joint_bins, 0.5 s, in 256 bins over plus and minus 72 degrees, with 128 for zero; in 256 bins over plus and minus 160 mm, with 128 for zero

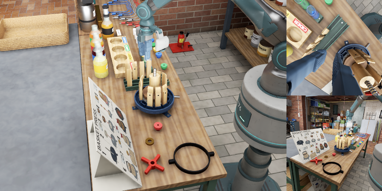R joints 32 45 83 1 52 -66, 569 -332 213, -1 2 -100, -54 84 2, 22. Torso joints 284. Camera 700 940 1034, -7 -76 -65, -100 9 -1

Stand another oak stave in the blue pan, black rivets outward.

136 137 123 127 121 163 61 128
